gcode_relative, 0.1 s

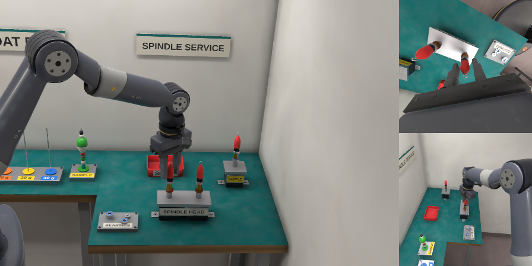R 581 80 151, -1 0 -100, -92 -38 1, 33. Base. Camera 186 -1042 921, 34 81 -48, 93 -36 6

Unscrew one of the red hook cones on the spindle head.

G91 G1 X0.2 Y-0.5 Z-0.1 A-0.1 B0.1 C0.0 S0.0
